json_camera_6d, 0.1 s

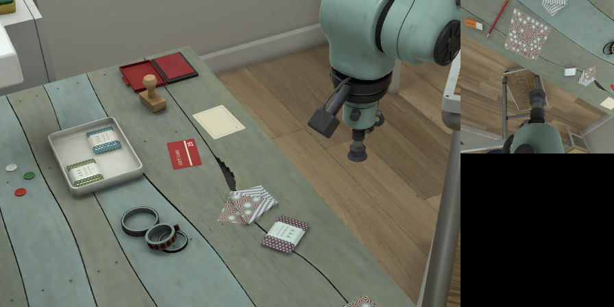R 159 3 957, 6 79 60, -93 -17 31, 40. Camera 872, -6 -80 -60
{"arm": {"position": [0.159, 0.003, 0.957], "rotation": [-0.351, 0.583, -0.732, -0.934, -0.168, 0.314], "gripper": 0.040}}

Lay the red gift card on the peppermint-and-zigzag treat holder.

{"arm": {"position": [0.159, 0.003, 0.957], "rotation": [-0.351, 0.583, -0.732, -0.934, -0.168, 0.314], "gripper": 0.040}}
